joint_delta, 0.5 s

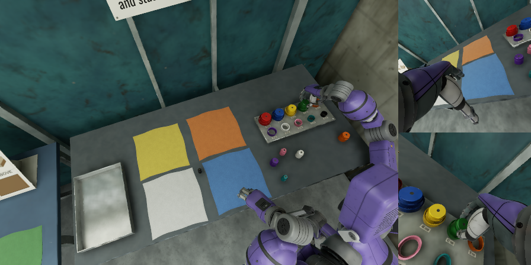R joints 146 53 -66 83 -115 97 -140, 663 -342 62, 0 0 -100, 95 -31 0, 29, tips 15 23 125, 23 66 126, 5 67 125, -10 43 56. L joints 170 58 -61 111 99 -115 54, 451 236 176, 0 0 -100, -100 0 0, 96, tips 15 12 123, 21 -106 124, 4 -106 125, -13 -107 122. Torso joints 111. Base. Camera 440 429 989, 41 -23 -88, -61 -79 -8

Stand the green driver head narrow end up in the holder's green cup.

R498511479514508482511485t503524494i498486496m500489496r500500500 L499500499501499501500500 B500500500
